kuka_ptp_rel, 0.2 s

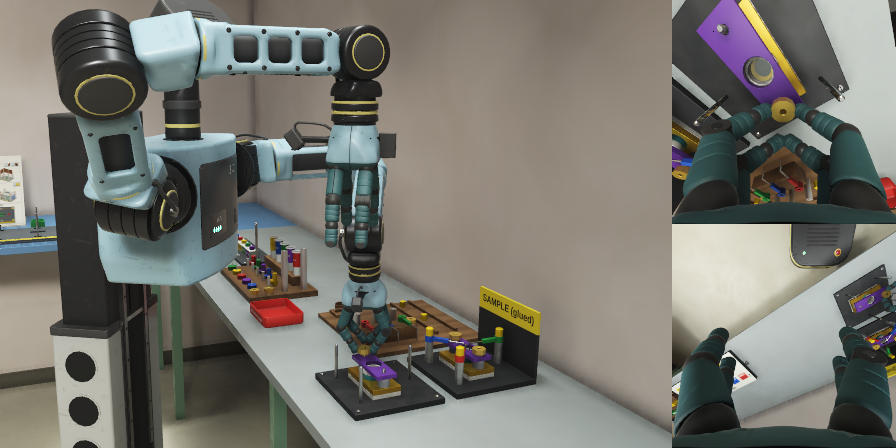R joints -10 132 31 110 -45 90 125, 389 -272 381, 0 0 -100, 0 100 0, 112, tips 19 -66 131, 19 66 131, -19 66 131, -19 -66 131. L joints 96 33 -115 119 -97 74 -96, 364 103 75, 1 9 -100, -100 6 -1, 19, tips 19 17 131, 19 -19 131, -19 -6 127, -19 6 127. Torso joints 667. Base. Camera 509 -1156 566, -16 97 -20, 99 16 1

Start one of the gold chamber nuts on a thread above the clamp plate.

R: PTP_REL {A1 0.06, A2 0.12, A3 0.15, A4 -0.23, A5 0.16, A6 0.24, A7 -0.04}
L: PTP_REL {A1 1.88, A2 -0.05, A3 -1.54, A4 0.49, A5 -1.06, A6 -2.87, A7 -23.92}
L: GRIP(4.7)
SET_torso({t1 -1.7})
